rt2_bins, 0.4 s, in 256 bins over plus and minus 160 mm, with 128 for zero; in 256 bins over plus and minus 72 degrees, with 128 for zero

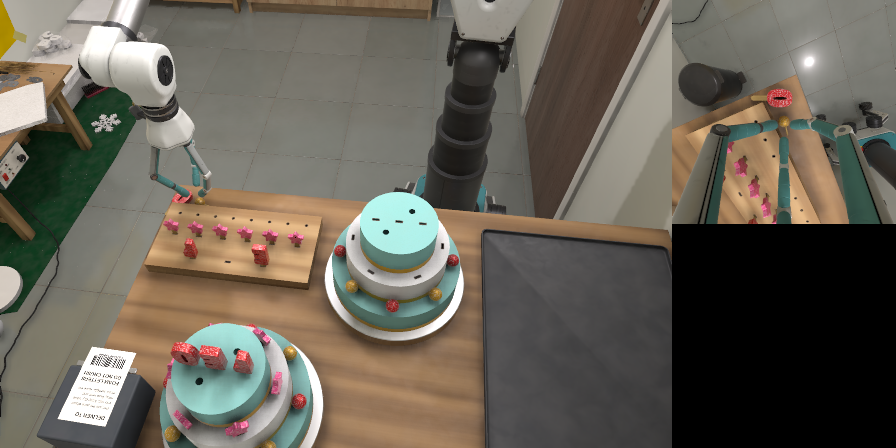R 463 -521 876, 0 0 -100, -69 73 0, 22, tips 0 -18 200, 15 8 200, -15 9 200. Base. Camera 1036 -24 1638, -58 -19 -79, -27 96 -4

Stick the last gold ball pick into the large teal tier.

0 128 128 120 128 128 128 251 128 132 126 123 126 126 133 126 126 128 128 128
